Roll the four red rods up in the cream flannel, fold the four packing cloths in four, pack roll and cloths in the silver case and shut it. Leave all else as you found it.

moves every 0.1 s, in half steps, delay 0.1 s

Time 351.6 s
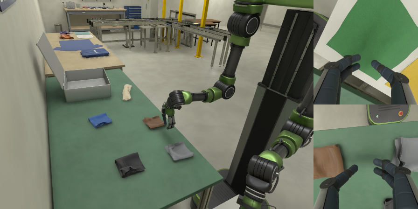C530 R524680498500600500547500412035t500473646i512526647m488525647e609626522 L586679349500600500451500413024t500521645i512480646m488480646e660626421

R498500506 L492500524500494500500
R497500508 L488500535500490500500
R495500511 L483500549500488500500m500499500
R493500515 L479502560502484501500t500501500i500499500m500499500
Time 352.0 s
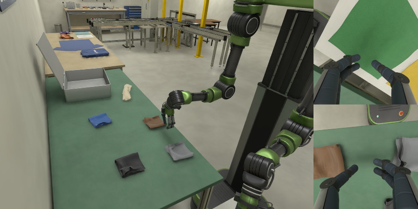C530 R523680499500600500547500412035t500473646i512526647m488525647e609626522 L584679354500600500455500411026t500522645i512479646m488479646e660626423

R490502515502500501500 L474502571503482499500
R489502517 L469502580503480499500t500501500i500498500m500499500
R488502519 L465502589503476499500i500499500m500499500
R489502521t500499500i500501500m500501500 L463504597503474499500t500501500i500499500m500498500
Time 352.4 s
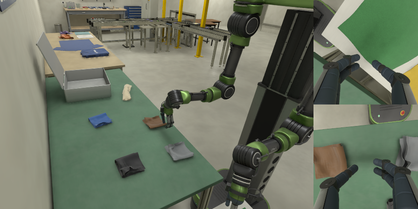C530 R521681501500600501547501412035t500473646i512526647m488525647e608626522 L579680366500600501465501406028t500523645i512478647m488478647e661626424

R488504523502500501500 L461504603503472499500i500499500m500499500
R487504525 L460504609503472499500t500502500i500498500m500498500
R485504524 L457504613503470499500m500499500
R485504524 L455506616503470499500t500502500m500498500
